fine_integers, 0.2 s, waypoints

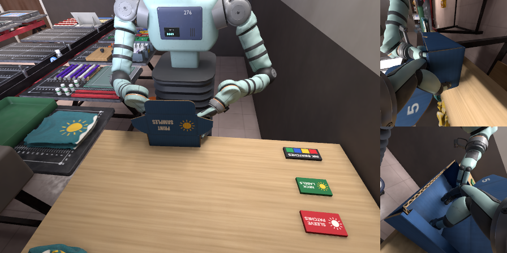R 438 -7 15, 14 2 -99, -6 100 1, 52, tips 13 6 105, 18 70 105, 3 70 105. L 447 118 35, 72 -1 -69, -2 100 -3, 4, tips 14 -33 103, 18 -49 103, 3 -50 103. Base. Camera 1010 164 562, -76 -11 -64, -12 99 -3
43818,-748,1527,-820,30003,216,5194,1250,570,10468,1768,7009,10512,311,7039,10525,44675,11792,3512,-381,23387,-294,369,1365,-3306,10259,1751,-4912,10347,306,-4956,10340,0,0,0

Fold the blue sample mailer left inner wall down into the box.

43721,-840,650,-881,30003,14,3054,1273,1994,10331,1721,6267,10469,415,6694,10449,44677,11577,3543,-310,23395,-515,37,1665,-6206,8659,1651,-3212,9647,406,-3856,9940,16,4,0
